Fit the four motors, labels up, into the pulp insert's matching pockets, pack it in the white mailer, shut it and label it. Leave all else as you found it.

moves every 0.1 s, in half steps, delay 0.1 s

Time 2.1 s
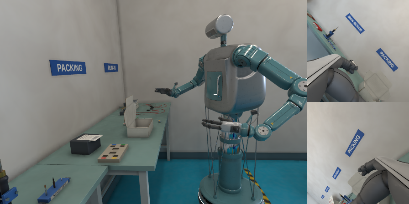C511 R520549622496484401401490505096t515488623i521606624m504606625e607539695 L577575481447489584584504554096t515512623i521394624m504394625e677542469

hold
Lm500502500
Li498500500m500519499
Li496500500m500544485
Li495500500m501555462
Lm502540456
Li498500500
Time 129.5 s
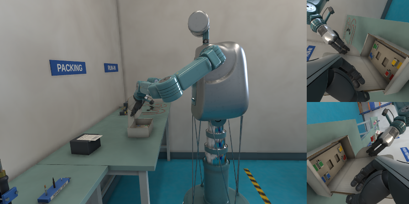C511 R473573579447584508485500401017t514521625i521553626m504553626e550537650 L468573532447584504493500400018t515478625i521446626m505444625e521528443

R510506497500500507500t502514498i500497498m500499499 L510508500501500506500m500505500
R524514497500500514500t501513497i500496498 L524514497502500514500t501491499i499503499m500500499
R534522497501500520500t501511498i500496499m500497499 L534522497503500519500t501488498i499504498m500500499
R537528496501500523500t501509498i499497499m500497499 L537528496504500522500t502485497i499506497m500500498
R535532495500500524500 L535534495504500525500i500504498m500501499
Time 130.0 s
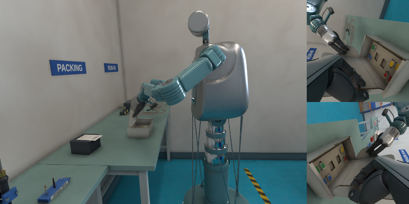C511 R477576578440579509485500401003t515532623i521548623m504552624e555540652 L472576532440580505493500400009t514473624i520452625m505447625e525531440

R535536495502500526500i500498500 L534536497504500525500t502490498i500503499m500503500
R532540496502498526500i500497500m500498500 L531540497504500525500t502493498i500503499m500502500
R527544497502498526500t502506499i500496499 L526542498504500525500i500505499m500502500
R521536498501500520500t502507499 L519536497501500520500t502494499i499507498m500502500
Rt502508499i500496499m501498500 L510520497500500510500
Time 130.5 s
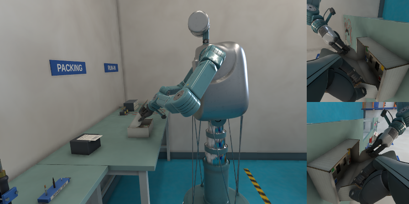C511 R485584577423564509487498401000t514533623i521547624m504549624e570549652 L480584531423564508492503400000t514466623i521453624m505450624e539544437

Rt502508498 Lt502493499i499509496m500502499
Rt502508498i499494498m500497499 Lt502492498m500502499
Rt502509498m500496499 Li499507497
Lt501496499i499503499m500501500
Lt499500500i500499500m500499500
L500502497t500501500i500499500
Lt500502500i500499501m500498500
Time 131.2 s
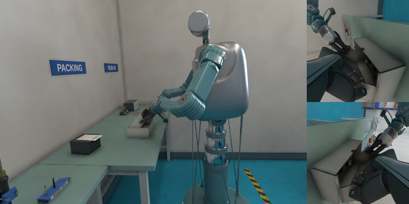C511 R486586577421560509487497401000t514534624i520547624m504548625e573551651 L482586531421560509492503400001t514467624i521453624m504450624e542546437

Lt500502500i500498501m500497500
Lt500503500i500497501m500496500
L500500497t501508500i500487500m500488501
Li499480499m500487501
Lt501504500i500483501
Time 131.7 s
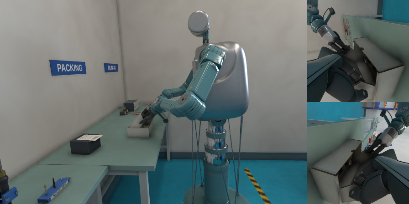C511 R486586577421560509487497401000t514534624i520547624m504548625e573551651 L482587531421560508492503400020t514475624i521441625m504439625e542546437

Lt501500500i500492500m500495500
Lt500497500m500498500
hold
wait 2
L500498500
hold
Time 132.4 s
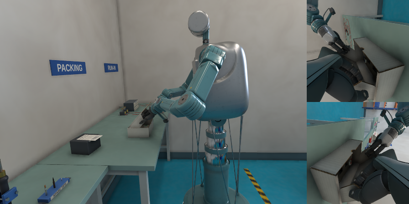C511 R486586577421560509487497401000t514534624i520547624m504548625e573551651 L482587531421560508492503400025t515473624i521434625m504434625e542546437

L506496499
L517490497
L531480490498500499500
L543468484499500494500
L537462475499502484500
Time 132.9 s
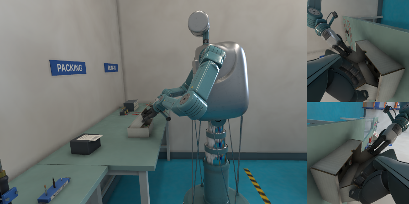C511 R486586577421560509487497401000t514534624i520547624m504548625e573551651 L486583529421561508492502400025t515473624i521434625m504434625e544545435

L520462465497502473500
L506462460494502467500
L501462460495502462500
L500462461495502462500
L500458466495502462500
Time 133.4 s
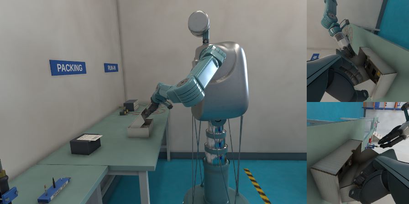C511 R486586577421560509486497401000t514534624i520547624m504548625e573551651 L492572519443582506490501400025t515473624i521434625m504434625e538526425

L502454480492500463500
L506446502488500465500
L508440527485500465500
L508436547482498466500
L505444569479496468500
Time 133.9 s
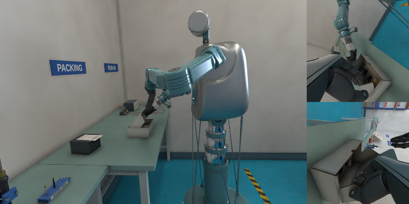C511 R486586577421560509486498401000t514534624i520547624m504548625e573551651 L494558521472596495490492401025t515473624i521434625m504434625e525518432

L497460588477496470500
L490480601480496473500e419478629
L485496605482496477500
L490510588484496484500
L500522559490498490500
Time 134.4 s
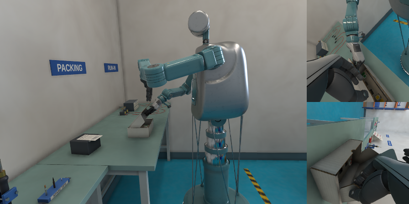C511 R486586577421560509486497401000t514534624i520547624m504548625e573551651 L493553543494597477489477403025t515473624i521434625m504434625e508514459

L507528532496498495500
L510528510
L509524501
L508522499
L506518499
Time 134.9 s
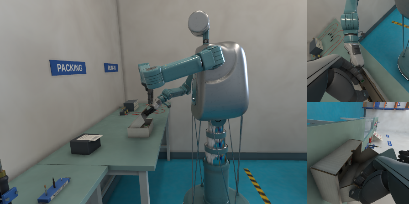C511 R487586577421560509486498401000t514534624i520547624m504548625e573551651 L496559549497597474490474404024t515473624i521434625m505435624e506516469

Lm499498501
L500506497m499497502
Lm499496502
Lm500495502
Lm500495502
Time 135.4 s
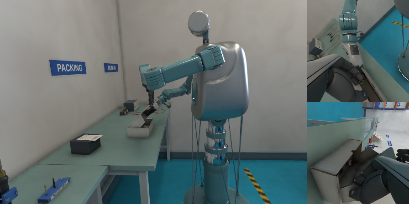C511 R487587577421560509486497401000t514534624i520547624m504548625e573551651 L497561549497597475490475404024t515473624i521434625m504436624e506517469

Rt501505499i500497499m500498499 Lm500495503
Rt499500500i500499500m500499500 Lm499495503
R500500500t500499500i500501500m500501500 Lm499494503
Rt500499500i500502500m500502500
Rt500498500i500506502m500503500
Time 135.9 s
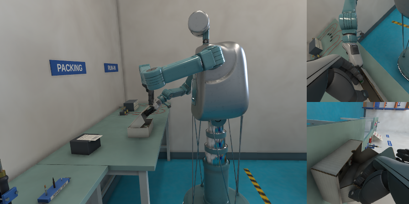C511 R486587577421560509486497401002t514532624i520547624m504549625e573551651 L496561549497597475490474404025t515473624i521434625m504433626e506517469

Rt500498500i500506501m500503500
Rt501492500i500516500m500513500
Rt501488500i500519500m500519501
R500500500t501489500m500516500 Lm501498500
Rt500494500i501511500m500510500
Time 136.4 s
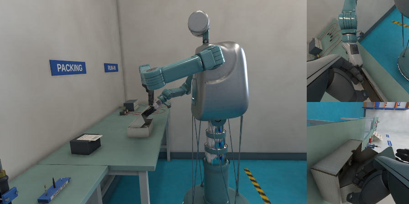C511 R486587577421560509486497401028t515522625i520564625m504565626e573551651 L496561548497597474490474404026t515473624i521434625m503432626e506517469

Rt500499500 Lm501499500
Rt500503500
Lm500500501
hold
Lm500501500
hold
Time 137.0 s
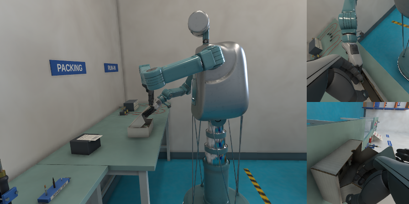C511 R486586577421560509486497401035t515522624i521572625m504572625e573551651 L496561549497597475490474404026t515473624i521434625m504432626e506517469

R503498500
hold
R509494501 Lm499501499
R522488501
R533478509500500497500
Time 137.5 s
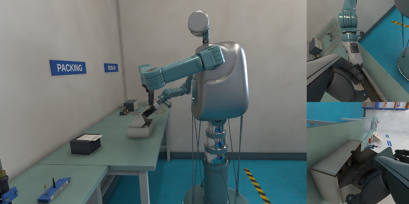C511 R488585577421560509486497401035t515522624i521572625m504572625e573551651 L496561548497597474490474404025t515473624i521434625m504433625e506517469

R538470522501498491500
R530472541501498481500
R511478561499496470500 Lm501500500
R488486570499496463500
R466490569498496462500
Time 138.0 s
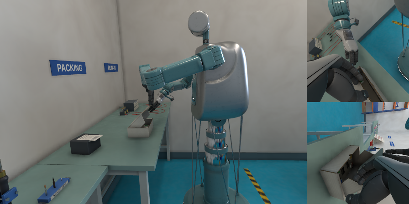C511 R494579589434575507489500401035t515522624i521572625m504572625e573535664 L496561548497597474490474404025t515473624i521434625m504434625e507517469

R442496552496498463500
R412504528496498468500
R394512509495496469500 Lm500499501
R388514500493494471500
R398514482494496477500
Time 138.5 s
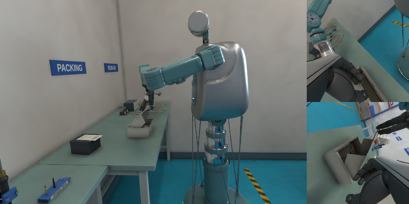C511 R472582596459591501493498400035t515522624i521572625m504572625e551530656 L496561549497597474490474404025t515473624i521434625m504434625e506517469

R411516457497498481500
R435518430499498487500
R462518408499500494500
R481520399
R486518395
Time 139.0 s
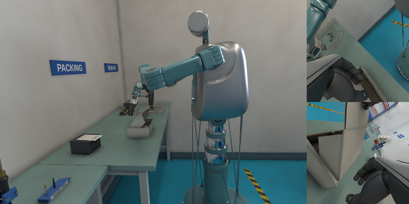C511 R458586580469595498494496400035t515522624i521572625m504572625e535532637 L496561548497597474490474404025t515473624i521434625m504434625e506517469

R490526410
R496540439
R506544467e496512471
R510536485
R508522496
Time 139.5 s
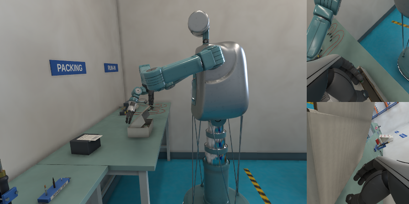C511 R457594562469595499494497400035t515522624i521572625m504572625e530535622 L496561548497597474490474404025t515473624i521434625m504434625e507517469

hold
R500502500 Lm500498500
hold
hold
L507512500500500497500
L512524501499500494500
